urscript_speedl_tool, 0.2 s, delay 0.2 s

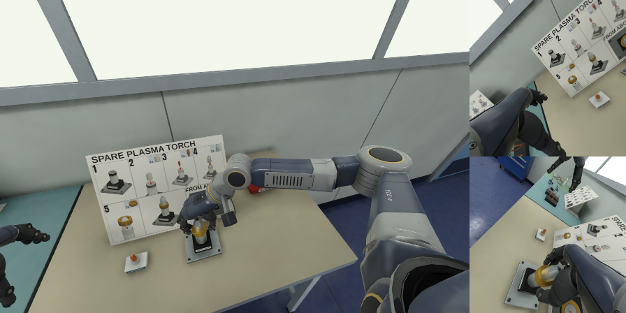R -103 509 299, 0 100 0, -100 0 -7, 47, tips 15 16 124, 24 77 125, 6 78 125, -10 40 64, -21 39 59. L -414 403 155, 0 100 0, 27 0 -96, 96, tips 15 12 123, 21 -106 124, 4 -106 125, -13 -107 122, -28 -104 102. Base. Camera 615, 0 63 78, 100 0 0

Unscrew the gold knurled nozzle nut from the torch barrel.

speedl(in_tool([0.006, -0.001, 0.004, -0.01, 0.00, 1.36]), a=5) # right
rq_move(131) # right
set_thumb([0.000, 0.000, 0.000]) # right
set_index([0.000, 0.000, 0.000]) # right
set_middle([0.000, 0.000, 0.000]) # right
set_ring([0.000, 0.000, 0.007]) # right
set_little([0.000, 0.000, 0.000]) # right
speedl(in_tool([0.000, 0.000, 0.000, 0.00, 0.00, 0.00]), a=5) # left
rq_move(0) # left
set_thumb([0.000, 0.000, 0.000]) # left
set_index([0.000, 0.000, 0.000]) # left
set_middle([0.000, 0.000, 0.000]) # left
set_ring([0.000, 0.000, 0.000]) # left
set_little([0.000, 0.000, 0.000]) # left
set_base([0.000, 0.000, 0.00])
